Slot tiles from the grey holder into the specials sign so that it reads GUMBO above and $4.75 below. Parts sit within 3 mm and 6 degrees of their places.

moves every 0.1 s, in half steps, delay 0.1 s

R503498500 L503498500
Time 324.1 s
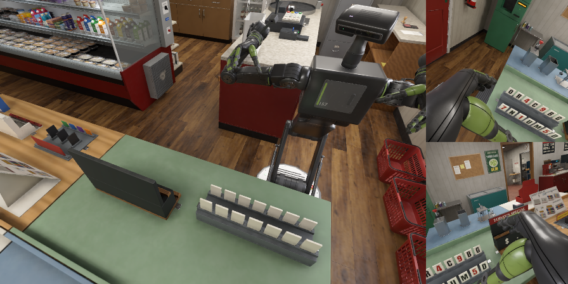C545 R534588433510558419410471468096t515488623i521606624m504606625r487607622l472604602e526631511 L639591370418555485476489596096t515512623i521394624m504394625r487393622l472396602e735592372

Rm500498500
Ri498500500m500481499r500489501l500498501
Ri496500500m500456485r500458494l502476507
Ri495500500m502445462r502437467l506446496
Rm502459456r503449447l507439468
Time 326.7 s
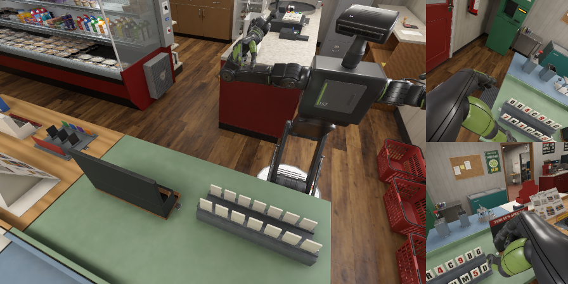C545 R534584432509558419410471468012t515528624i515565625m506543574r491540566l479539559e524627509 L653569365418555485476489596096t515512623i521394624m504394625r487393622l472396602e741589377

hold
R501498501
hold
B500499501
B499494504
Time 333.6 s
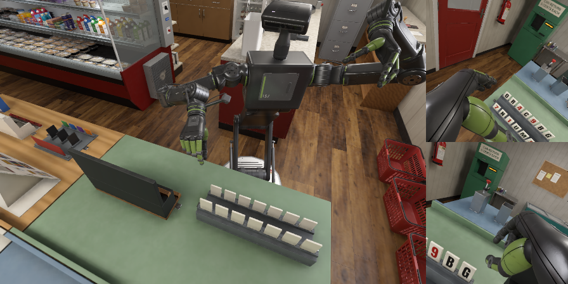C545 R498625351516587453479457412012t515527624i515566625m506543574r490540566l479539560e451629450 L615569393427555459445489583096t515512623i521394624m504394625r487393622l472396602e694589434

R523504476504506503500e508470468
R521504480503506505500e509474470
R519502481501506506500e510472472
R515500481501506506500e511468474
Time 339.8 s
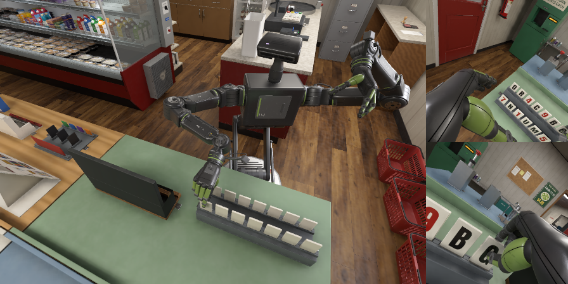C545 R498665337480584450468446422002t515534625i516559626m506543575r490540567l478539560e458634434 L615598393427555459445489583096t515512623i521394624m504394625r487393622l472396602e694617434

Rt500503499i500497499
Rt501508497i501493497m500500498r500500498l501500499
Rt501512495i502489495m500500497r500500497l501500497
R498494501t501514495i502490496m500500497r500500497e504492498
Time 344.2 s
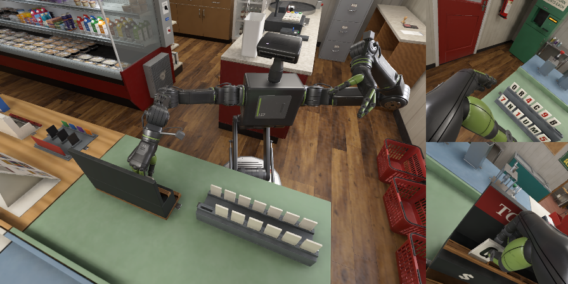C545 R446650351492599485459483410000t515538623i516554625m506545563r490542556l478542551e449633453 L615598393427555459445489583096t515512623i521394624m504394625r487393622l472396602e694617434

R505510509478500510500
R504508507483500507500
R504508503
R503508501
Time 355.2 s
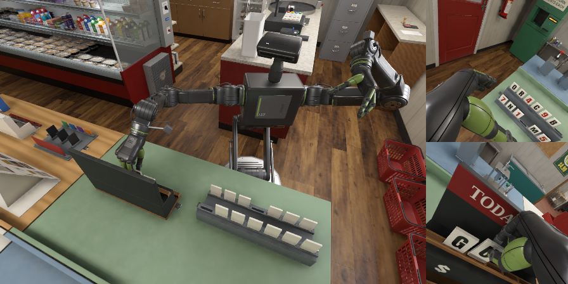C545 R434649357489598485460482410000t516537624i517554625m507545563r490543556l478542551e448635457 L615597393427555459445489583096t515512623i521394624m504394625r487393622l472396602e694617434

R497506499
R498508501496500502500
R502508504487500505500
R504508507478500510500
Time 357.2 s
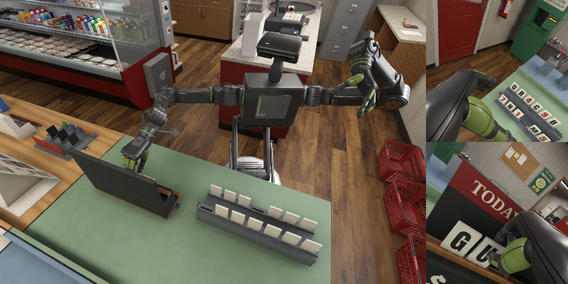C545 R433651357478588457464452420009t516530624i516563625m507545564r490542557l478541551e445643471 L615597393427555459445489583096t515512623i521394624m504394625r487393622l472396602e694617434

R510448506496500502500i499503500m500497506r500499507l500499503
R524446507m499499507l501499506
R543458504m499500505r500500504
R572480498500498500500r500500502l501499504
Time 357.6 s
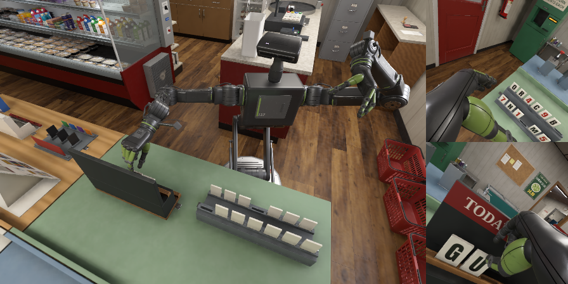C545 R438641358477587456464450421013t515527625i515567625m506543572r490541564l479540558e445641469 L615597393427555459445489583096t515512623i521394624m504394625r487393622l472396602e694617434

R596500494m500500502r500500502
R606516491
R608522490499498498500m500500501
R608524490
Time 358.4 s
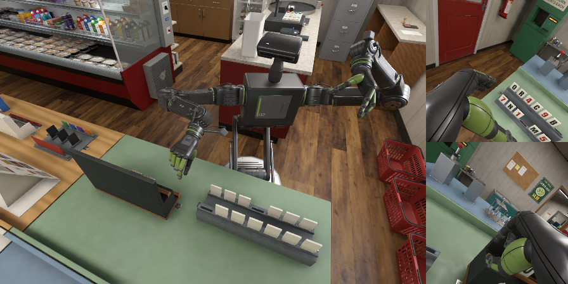C545 R483650355479586454466449421013t515527625i515567625m506543574r490541566l479539559e449636452 L615597393427555459445489583096t515512623i521394624m504394625r487393622l472396602e694617434

R606526491
R606526491499498498500
R606526491e549486419
R606526491500498500500e555482420
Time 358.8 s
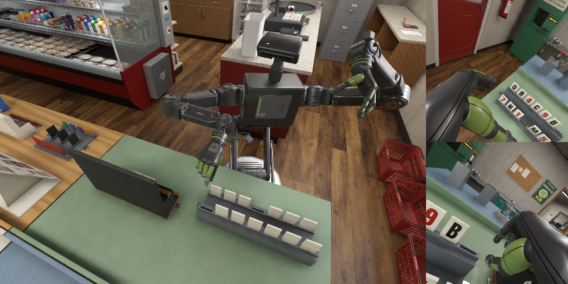C545 R506656353480586453466449421013t515527625i515567625m506543574r490541566l479539559e458633435 L615598393427555459445489583096t515512623i521394624m504394625r487393622l472396602e694617434

R604526491e562486421
R602530491500498500500
R596534489
R574532490
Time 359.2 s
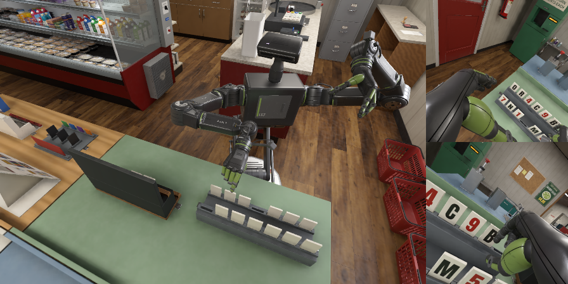C545 R529663350480586453468449420013t515527625i515567625m506543574r490541566l479539559e473633418 L615598393427555459445489583096t515512623i521394624m504394625r487393622l472396602e694617434

R546524493
R521512498
hold
hold
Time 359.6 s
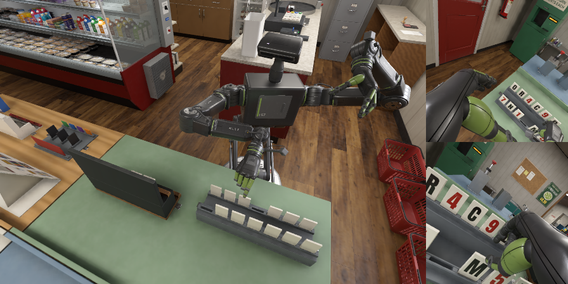C545 R535667349480586453468449420013t515527625i515567625m506543574r490541566l479539559e478634414 L615598393427555459445489583096t515512623i521394624m504394625r487393622l472396602e694617434

hold
hold
hold
R498508501
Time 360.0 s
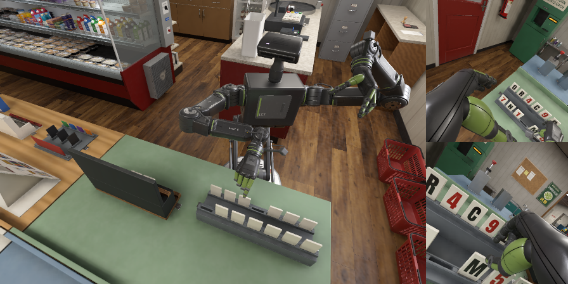C545 R535667349480586453468449420013t515527625i515567625m506543574r490541566l479539559e478634414 L615598393427555459445489583096t515512623i521394624m504394625r487393622l472396602e694617434

R496520502e498502501
R496526502
R496530502t500503499i500497500
R499534503t500506499r500500499
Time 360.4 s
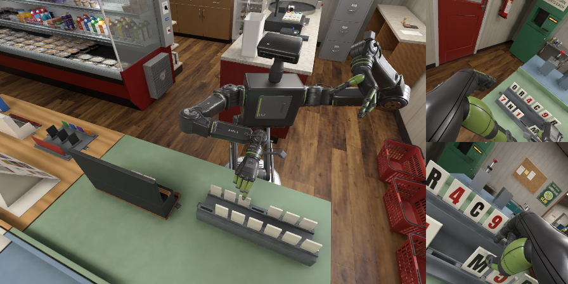C545 R535672349480586453468449420012t515528625i515566625m506543574r490541566l479539559e478636414 L615598393427555459445489583096t515512623i521394624m504394625r487393622l472396602e694617434

R499536503t500502500i500497500r500499500
R501522502t500503499i500498499
Rt500498500i500501500
Rt500503499i500497499r500500499
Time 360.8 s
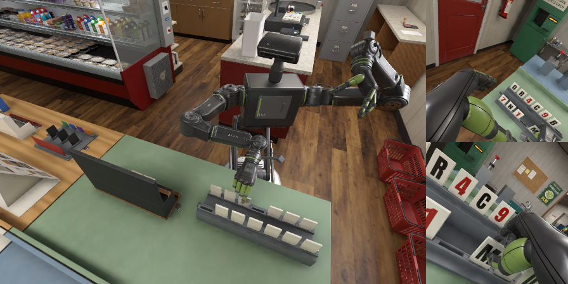C545 R535678349481586453468449420007t516532624i516563625m506543574r490540566l479539559e478639413 L615598393427555459445489583096t515512623i521394624m504394625r487393622l472396602e694617434

Rt500502501i500498501r500501500
hold
Rt499502501i500497501
Rt499505500i500495500
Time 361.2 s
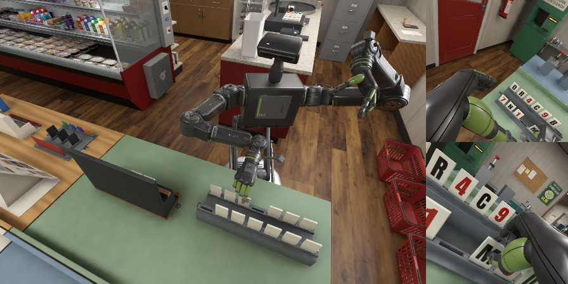C545 R535678349481586453468449420004t515534625i516561626m506543574r490540566l479539559e478639413 L615598393427555459445489583096t515512623i521394624m504394625r487393622l472396602e694617434

Rt500505500i501494500
Rt500506500i501494500
Rt500503499i500497499
Rt501507497i501493497m500500499r500500499l500500499
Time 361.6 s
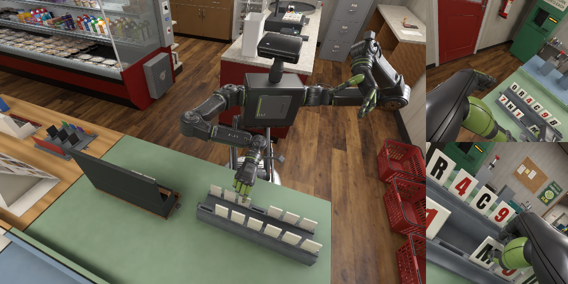C545 R535678349481586453468449420000t515536625i516557626m506543574r490541566l479539559e478639413 L615598393427555459445489583096t515512623i521394624m504394625r487393622l472396602e694617434

Rt501511495i501489495m500500497r500500497l500500497
R498498501t502513495i502490496
R498492501m500500497r500500497l501500497
R498470501497498499500t501512496m500500497r500500497l501501497
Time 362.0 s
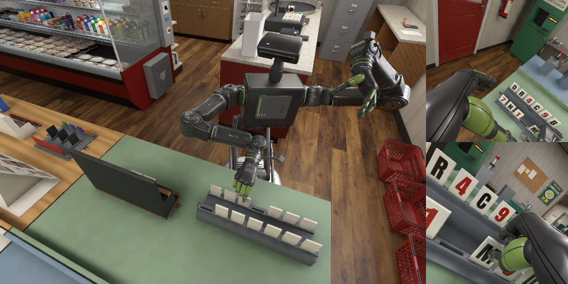C545 R535677349481586453468449420000t515537624i516555625m506544571r490540563l479539556e478639413 L615598393427555459445489583096t515512623i521394624m504394625r487393622l472396602e694617434

R498444501m500500497
R499416503m500500497r500500497l500500498e499456507
R497398504m500500497r499500497l500500498e499448510
R489390506e493448517
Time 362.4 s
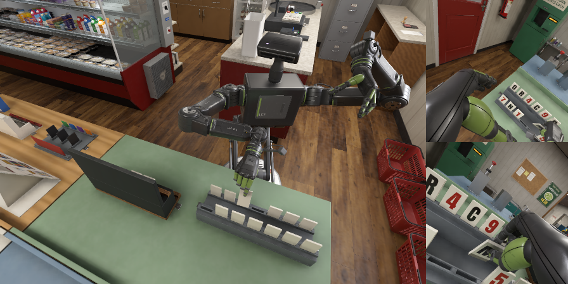C545 R535661349481586452468448420000t515538624i517555625m506544567r490540559l479540553e477631415 L615597393427555459445489583096t515512623i521394624m504394625r487393622l472396602e694617434

R472398511t502510497m500500497r500501497l500501498e483454527
R443418517500502500500
R418442524m500500497l500501499
R402470528498502501500m500501498r499501499l500501499
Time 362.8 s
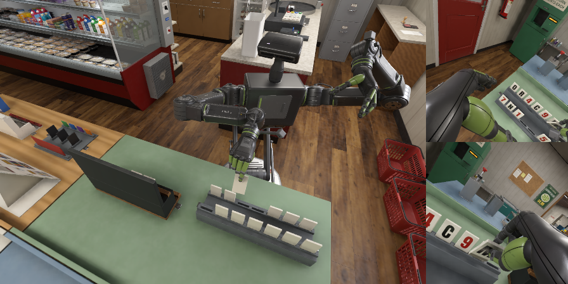C545 R524643352480586452468449421000t515539624i517555625m506544564r490541557l479541551e469625424 L615598393427555459445489583096t515512623i521394624m504394625r487393622l472396602e694617434

R394488530496502502500
R394498532e433526586
R394500532498502501500r500502499e440526591
R396500531498502501500
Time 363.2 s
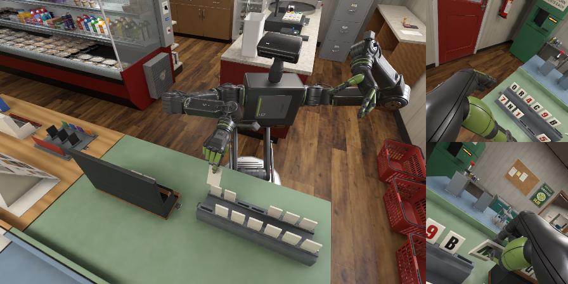C545 R500642358479585451467447422000t515539624i517555625m506545563r490542556l478541551e454630443 L615598393427555459445489583096t515512623i521394624m504394625r487393622l472396602e694617434

R396502531498502501500
R396502531498502501500
R396502531498502501500
R396502531498502501500
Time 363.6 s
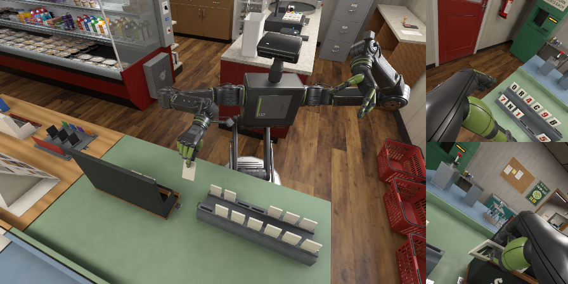C545 R477643364478584450466446423000t515539624i517555625m506545563r490543556l478541551e446639463 L615597393427555459445489583096t515512623i521394624m504394625r487393622l472396602e694617434

R396500531498502501500
R394498527502504499500
R394498523508502498500
R395498516517502493500
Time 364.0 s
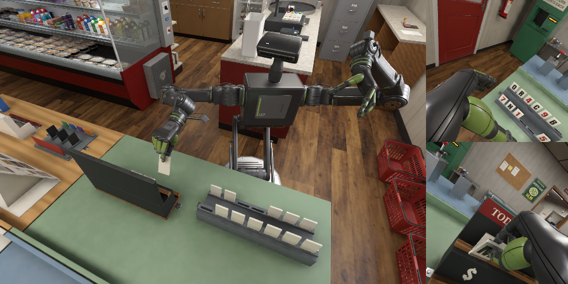C545 R453643370478585453465448422000t515539624i517555625m506545563r490543556l478541551e444644478 L615597393427555459445489583096t515512623i521394624m504394625r487393622l472396602e694617434

R396496509526502488500
R403496502532500487500t503510496
R413496495532500487500
R426500481527500490500
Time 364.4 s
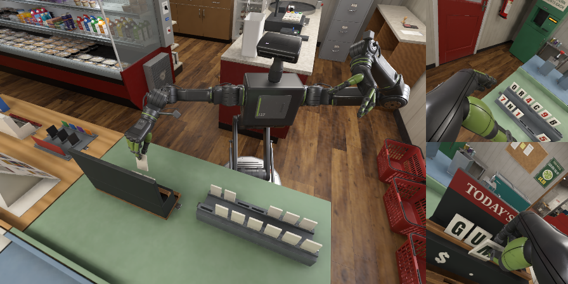C545 R432643371487595473460470413000t516539624i517555625m506545563r490543556l478541551e445642473 L615597393427555459445489583096t515512623i521394624m504394625r487393622l472396602e694617434

R438506470520500494500
R458512464514500497500e511472449
R476510463510502497500
R490502478504502500500
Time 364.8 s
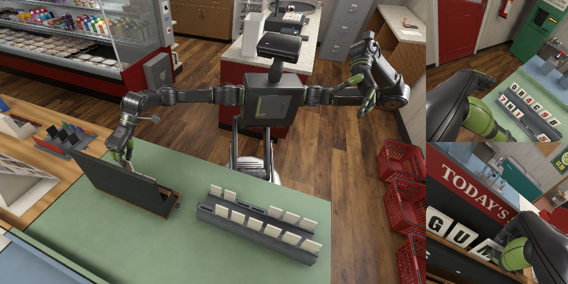C545 R422645364491598485459482410000t516539623i517555625m506545563r490543556l478541551e447636461 L615597393427555459445489583096t515512623i521394624m504394625r487393622l472396602e694617434

hold
hold
R501496502
hold
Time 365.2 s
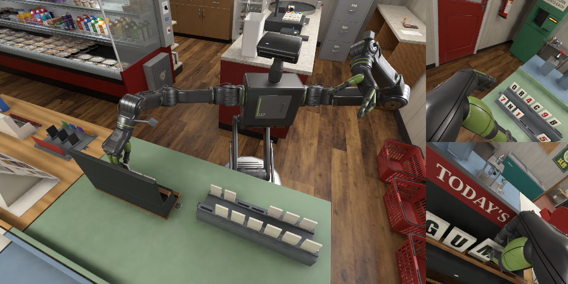C545 R421646363491598485459483410000t516539623i517555625m506545563r490543556l478541551e447636460 L615597393427555459445489583096t515512623i521394624m504394625r487393622l472396602e694617434

R503496501500500500500
R506498499503500501500
R510502497
R505506497503500501500
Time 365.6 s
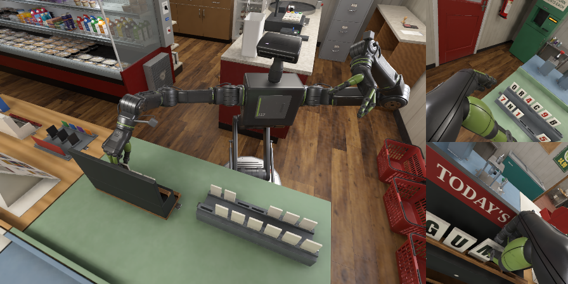C545 R422646362490599487459484410000t516539623i517555625m506545563r490543556l478541551e447636459 L615597393427555459445489583096t515512623i521394624m504394625r487393622l472396602e694617434

R500506500
R498506501
R497508499
R497508499
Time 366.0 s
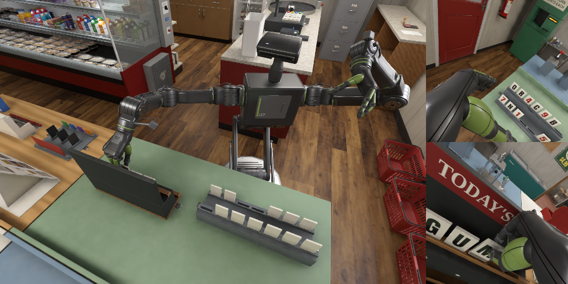C545 R421649362490599487459484410000t516539623i517555625m506545563r490543556l478541551e447636459 L615597393427555459445489583096t515512623i521394624m504394625r487393622l472396602e694617434

R498506501498500501500
R502508504487500505500
R506508506476500511500
R506508506480500509500
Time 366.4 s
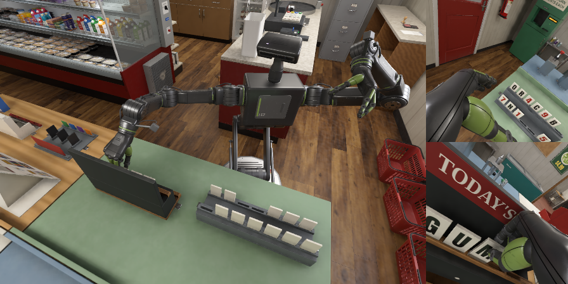C545 R421651362487597478460475412000t516539623i517555625m506545563r490543556l478541551e446639464 L615598393427555459445489583096t515512623i521394624m504394625r487393622l472396602e694617434

R505508504
R503506501
hold
R500496500
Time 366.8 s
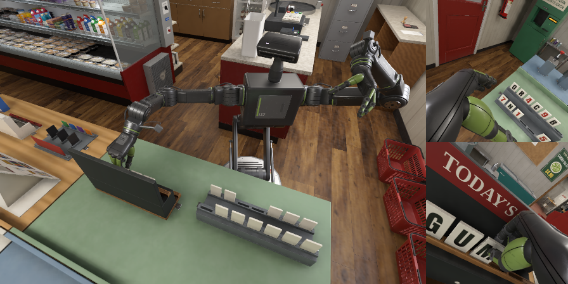C545 R422652362485596474461471413000t516539623i517556625m506545563r490543556l478541551e445641467 L615597393427555459445489583096t515512623i521394624m504394625r487393622l472396602e694617434

hold
hold
R503498501
hold
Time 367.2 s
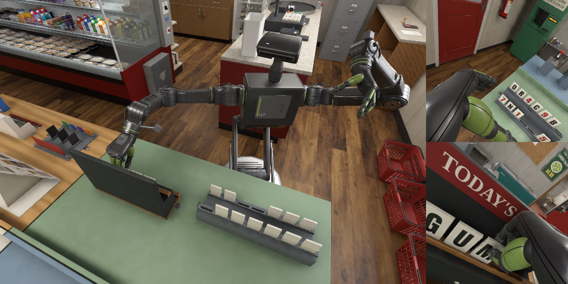C545 R421652362486596475460471413000t516539623i517555625m506545563r490543556l478541551e445641467 L615597393427555459445489583096t515512623i521394624m504394625r487393622l472396602e694617434

hold
R501498502495500503500t501505499i501495499
R501498502489500506500t500501500i500499500
R502498504483500507500t500498500i500502500
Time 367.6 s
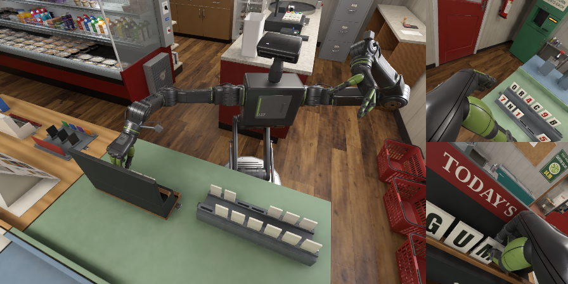C545 R421652362484594471461467414000t516539623i517556626m506545563r490543556l478541551e445641469 L615597393427555459445489583096t515512623i521394624m504394625r487393622l472396602e694617434

R503498505481500508500t500496500i499503500
R503496505483500507500t500492500i499507499m500500502r500499502l500499501
R504488503485498506500t500490501i499508500r500498504l500499503
R505470504491498505500t500493501i499506500m500499507r500496505l501498507
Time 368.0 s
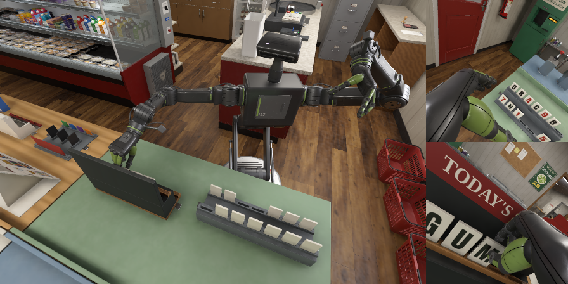C545 R421651362480589459463455419008t516531624i516563625m506545565r490542558l478541552e445644475 L615597393427555459445489583096t515512623i521394624m504394625r487393622l472396602e694617434

R508450507m500499504r500498506
R519446501m500498505r500500504l500500503
R532452496m500499504r500501503l500500502
R559470484498500501500r500500502l500500502
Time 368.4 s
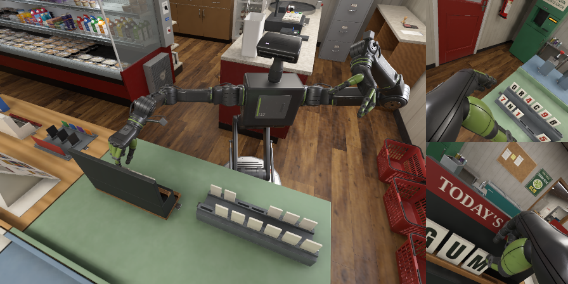C545 R425641362479588458464453419012t516528624i515566625m506542571r490541563l478540557e445642472 L615597393427555459445489583096t515512623i521394624m504394625r487393622l472396602e694617434

R583486473r500500502
R596498467497498499500m500501502r500500502
R597506466496498500500
R597512466
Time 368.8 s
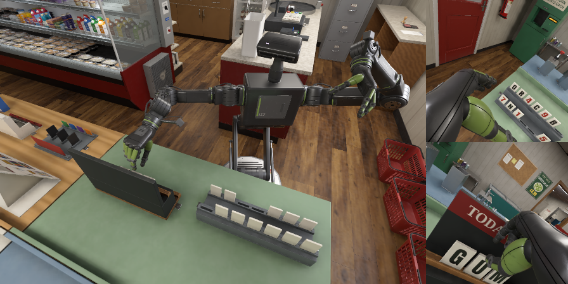C545 R444640356479587456465451420012t516528624i515566625m506543573r490540566l478539559e445641466 L615597393427555459445489583096t515512623i521394624m504394625r487393622l472396602e694617434

R597512466498498501500
R597512466498496501500e511486453
R596512467498498501500e515480449
R596510467496498500500
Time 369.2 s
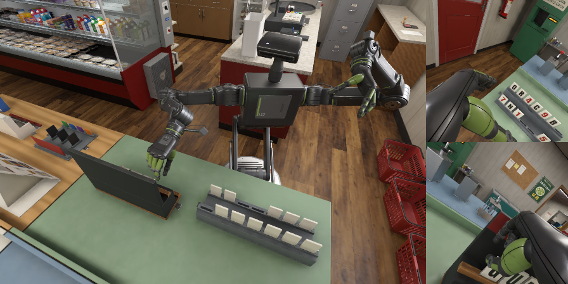C545 R465644348479586454466450421012t516528624i515566625m506543574r490541566l478539559e448637456 L615597393427555459445489583096t515512623i521394624m504394625r487393622l472396602e694617434

R596512467
R598512467498498501500
R597512466498498501500
R596514467496498502500
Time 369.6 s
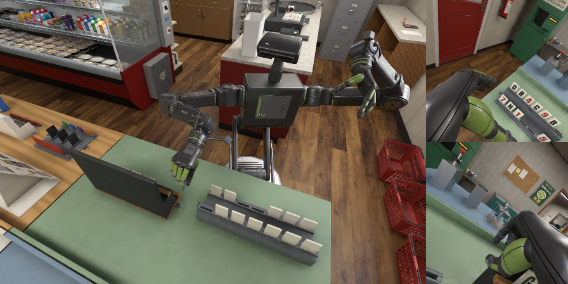C545 R486647341479585452467448421012t516528624i515566625m506543574r490541566l478539559e454635441 L615597393427555459445489583096t515512623i521394624m504394625r487393622l472396602e694617434

R594514468496498500500e540488435
R592518469e546490434
R587520471498498501500e548496438
R566522478e537502455
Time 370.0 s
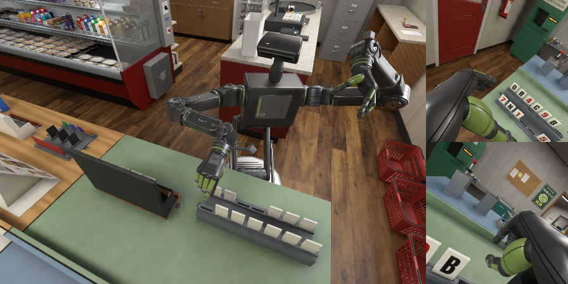C545 R506651334480584450469446422012t516528624i515566625m506543574r490541566l478539559e464634427 L615598393427555459445489583096t515512623i521394624m504394625r487393622l472396602e694617434

R541518487e527504470
R518512495e511502487
Re504500495
hold
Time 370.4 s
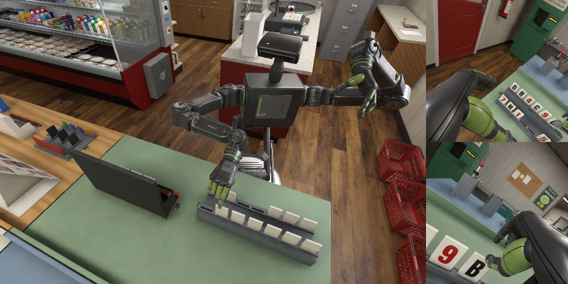C545 R512654332480584450469446422012t516528624i515566625m506543574r490541566l478539559e467634423 L615598393427555459445489583096t515512623i521394624m504394625r487393622l472396602e694617434

hold
R501508502
R501520502
R499532503
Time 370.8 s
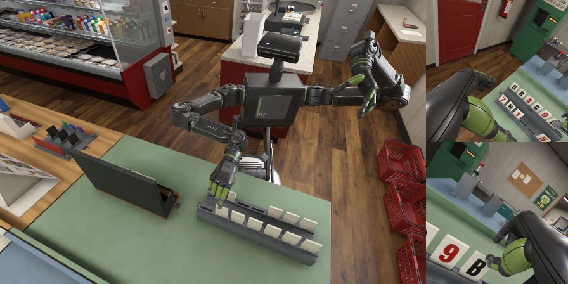C545 R512657332480584450469446422012t516528624i515566625m506543574r490541566l478539559e467635423 L615598393427555459445489583096t515512623i521394624m504394625r487393622l472396602e694617434

R499536503i500499500
R502532504500502500500t500505499i500496499r500500499
R501524502t500503500i500497500r500499500
R501512502t500504499i500497499
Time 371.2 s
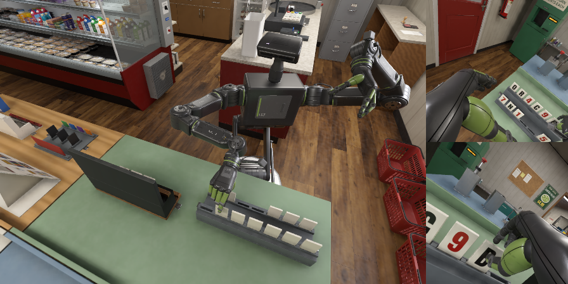C545 R512664332479584450468446422008t516531624i515563625m506543574r490540566l478539559e467638422 L615598393427555459445489583096t515512623i521394624m504394625r487393622l472396602e694617434

R499502503t499500500i500500501r500500501
Rt500503499i500498499r500501500
Rt499502501i500498501
Ri500496500
Rt500502501
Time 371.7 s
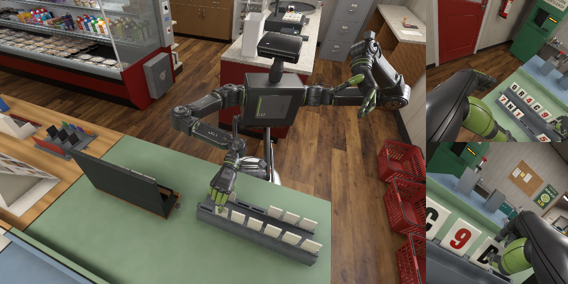C545 R512664332479584450468446422004t515533624i516561625m506543574r490541566l478539559e467639422 L615598393427555459445489583096t515512623i521394624m504394625r487393622l472396602e694617434

Rt500505500i500495500
Rt500506500i500496500
Rt500506500i501495500
Rt501504499i501496499
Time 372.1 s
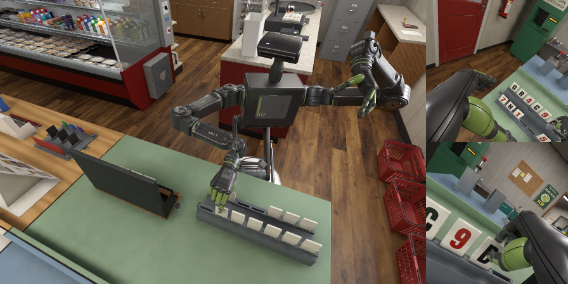C545 R512664332479584450468446422000t515536625i516558626m506543574r490541566l478539559e467639422 L615598393427555459445489583096t515512623i521394624m504394625r487393622l472396602e694617434

Rt501508497i502492497m500500498r500500498l501500499
Rt501512495i502488495m500500497r500500497l501500497
Ri501490496m500500497
R500494500m500500497r500500497l501500497
